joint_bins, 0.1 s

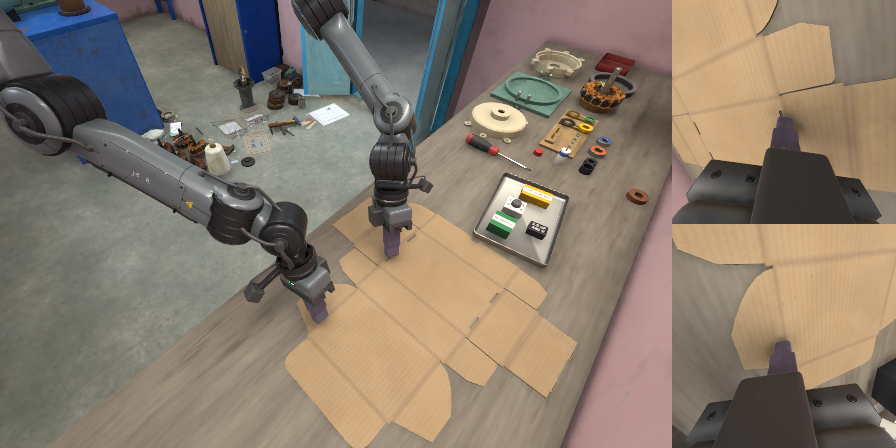R joints 33 -1 -36 44 -10 -54 -46, 620 -75 798, 36 -1 -93, 93 -2 36, 0. L joints 42 10 -43 37 -38 -34 -53, 632 143 798, 31 -18 -93, -81 47 -36, 0. Torso joints 559. Base. Camera 827 -270 1409, -42 48 -77, 74 68 2

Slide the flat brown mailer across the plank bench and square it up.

125 130 128 131 127 129 127 0 124 129 127 133 130 126 130 0 128 128 128 128
